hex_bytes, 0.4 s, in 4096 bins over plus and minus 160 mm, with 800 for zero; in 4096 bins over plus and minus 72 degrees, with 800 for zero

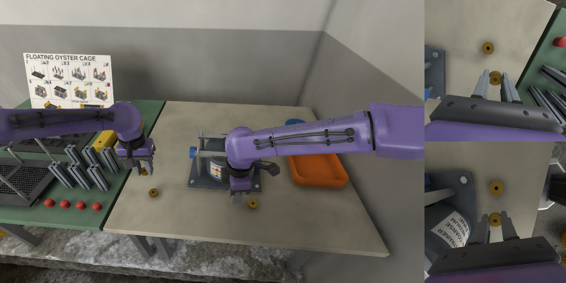R 70 506 315, 0 100 0, 7 0 -100, 27. L -220 488 393, 1 100 0, -100 1 -2, 27. Base. Camera 556, 0 68 74, 100 0 0

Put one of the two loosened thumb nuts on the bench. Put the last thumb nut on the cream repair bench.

7F880F911800801858FFF89E8CC9CC8077FC910FFF800800800
